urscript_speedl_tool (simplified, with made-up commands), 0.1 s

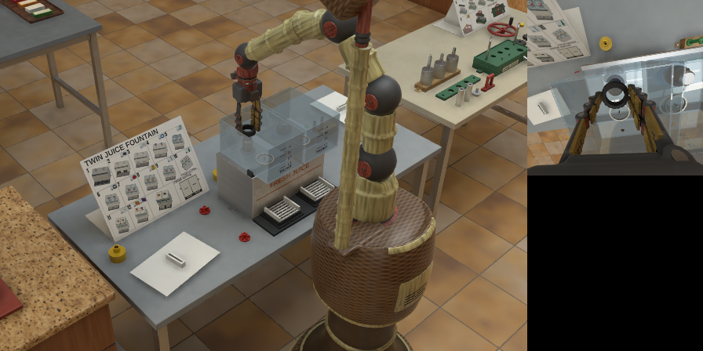R -44 1319 2007, 0 100 1, 81 0 58, 53. Base. Camera 1616, 1 61 79, 100 -1 0

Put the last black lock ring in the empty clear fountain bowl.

speedl(in_tool([0.002, -0.003, 0.076, 0.00, 0.00, 0.00]), a=5)
rq_move(171)
set_base([0.000, 0.000, 0.00])
